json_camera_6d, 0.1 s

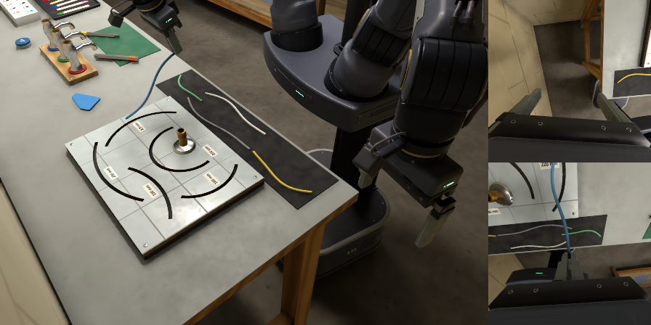R -169 -284 976, 27 52 81, -62 -55 56, 5. L 215 64 572, 4 70 72, -46 -63 63, 110. Camera 666, -4 -70 -72
{"right": {"position": [-0.169, -0.284, 0.976], "rotation": [-0.736, 0.655, -0.173, -0.620, -0.548, 0.561], "gripper": 0.005}, "left": {"position": [0.215, 0.064, 0.572], "rotation": [-0.886, 0.354, -0.298, -0.461, -0.625, 0.629], "gripper": 0.110}}

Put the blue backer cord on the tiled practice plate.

{"right": {"position": [-0.168, -0.271, 0.980], "rotation": [-0.725, 0.658, -0.204, -0.640, -0.534, 0.552], "gripper": 0.005}, "left": {"position": [0.215, 0.064, 0.572], "rotation": [-0.886, 0.353, -0.299, -0.461, -0.624, 0.630], "gripper": 0.110}}
